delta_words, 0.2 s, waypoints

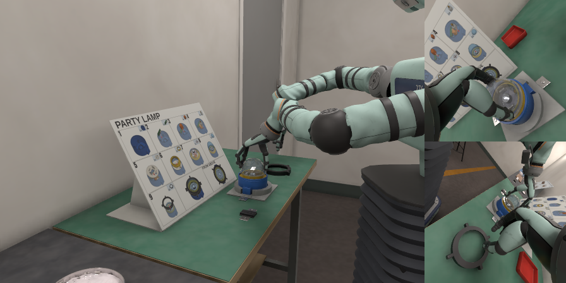R 245 306 1188, 0 100 0, -43 0 -90, 15, tips 13 20 104, 13 59 105, 6 36 63. L 128 318 1002, 0 100 0, 90 0 -43, 67, tips 13 0 105, 17 -81 107, 3 -79 105. Camera 401, 0 23 97, 100 1 0

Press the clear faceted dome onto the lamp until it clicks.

R right 0 open 1t500500500i500500500m500500500 L near 1 close 15t500477499i499510502m501510499
